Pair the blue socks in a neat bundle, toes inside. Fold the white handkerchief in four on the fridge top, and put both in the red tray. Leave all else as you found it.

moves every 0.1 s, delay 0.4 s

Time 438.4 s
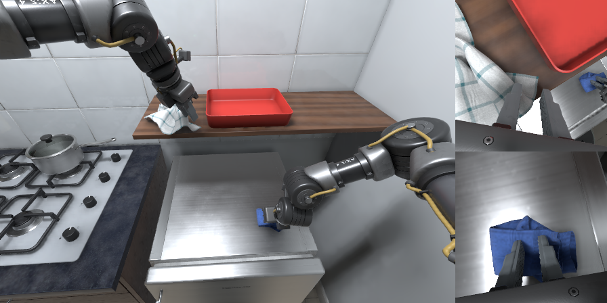C539 R541659352495586550600500509020e595561327 L473572379523590536577505436025e417507307 E496539

R500467500 L500504501
R498472501 L500503500
R499482501
hold
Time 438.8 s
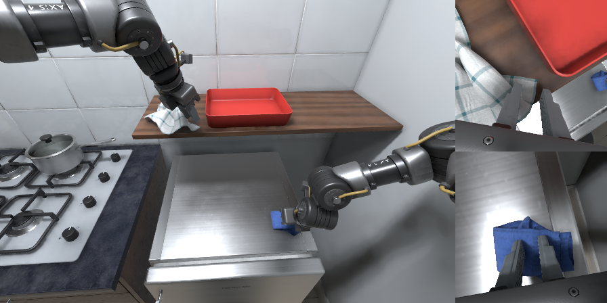C539 R554655348496587550600500507020e609559321 L474574380523591536577505437025e417508307 E496539

hold
R500500500
hold
L500500500
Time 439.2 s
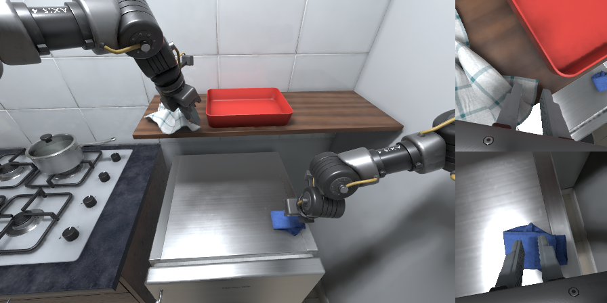C539 R555644348497587550600500507020e610551321 L474575380523590536577505437025e418509308 E496539

L500503501
L502506502
L503510503500501500500
L504513504
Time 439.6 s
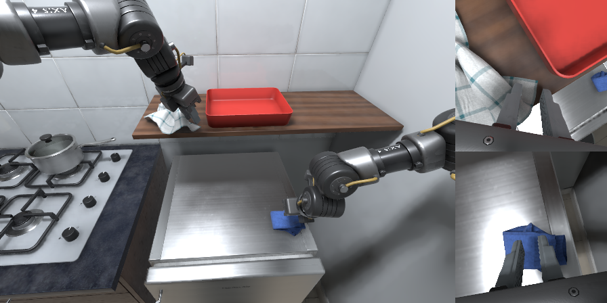C539 R554643348497587550600500507020e610551321 L474575380523591536577505437025e418509308 E496539

L503514504500501500500
L503513504500501500500
L503509503
L502506502
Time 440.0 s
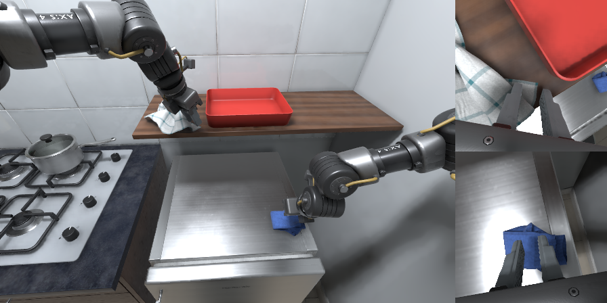C539 R554643348497587550600500507020e609551321 L475578381523591536577505436025e418510309 E496539

hold
hold
hold
L500505503500500500494
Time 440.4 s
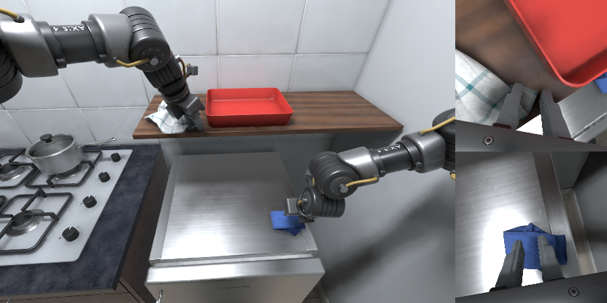C539 R554643348497587550600500507020e610551321 L476582383524591535576505436025e420513311 E496539

L499505504
L498505505
L497505505499500500494
L496505505
L497505503500500500496
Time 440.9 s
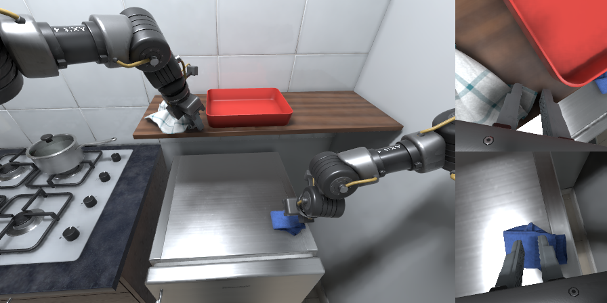C538 R554643348497587550600500507020e610551322 L476582383524590535576505435025e420514311 E496539

L497505503
L498505502499500500497
hold
L498505501499499500497
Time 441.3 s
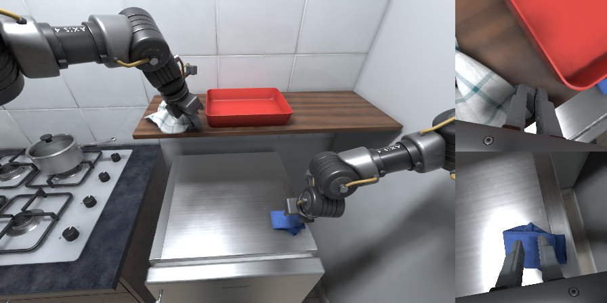C539 R554643348497587550600500507020e610551321 L476582384524590535576505435013e420514311 E496539

hold
hold
R494499500501498501510 L498499500499500500500
R487496499502496501500 L496492497498500499500
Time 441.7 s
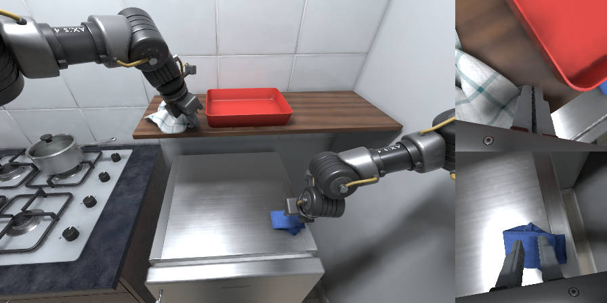C538 R554643348497587550600500507020e609551321 L475582385524590535576505435002e419514311 E496539

R477492497503492501500 L495479491498499498500
R468488495504489501500 L494468483497497498500
R462486493505487502500 L493461471497494499500
R460486492506486502500e478495510 L493459461497491500500
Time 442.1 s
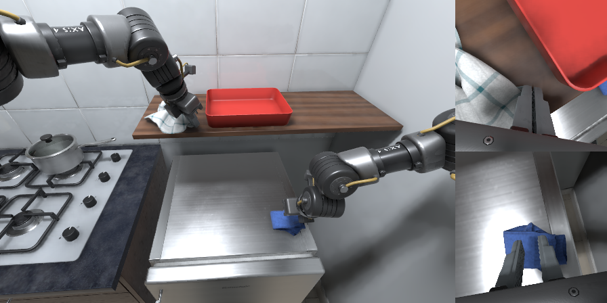C539 R554643348497586550600500507020e609551321 L475582385524590536576505436002e419514311 E496539

R460486492506486502500 L493459455496489501500
R460486493506486502500 L493461452496487502500e491467473
R460486493506486502500 L492466448496486502500e492466470
R461487493506486502500 L492472445495485502500e494464465
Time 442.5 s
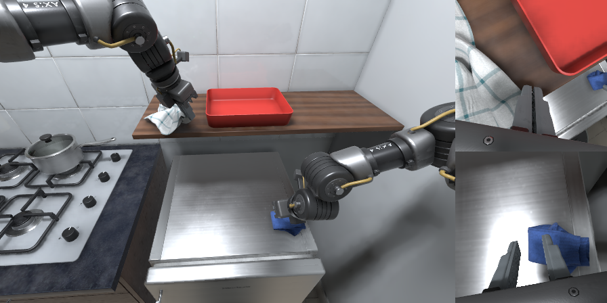C539 R544640346489584553598501519030e604550323 L473573379525591533578501438002e416507306 E496539

R464488493506485503500 L491479441494483502500e496464461
R469490494506484504500 L491484439494482502500e495469462
R478493496505483506500 L492491443494481502500e497474465
R485495498505482507500 L493498453494481502500e499481474
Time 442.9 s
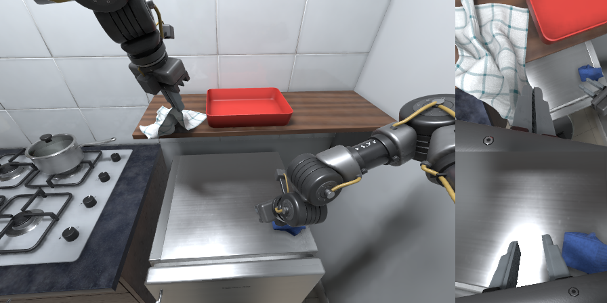C539 R526633343474578557591501540030e595549327 L470555359518593533588500453002e411494295 E496539

R489496500505482508500 L495511472494480501500
R490496501505482509500 L497524491494479501500
R489497501505481509500 L497534508495480501500
R489497501505481509500 L497538518496482500500
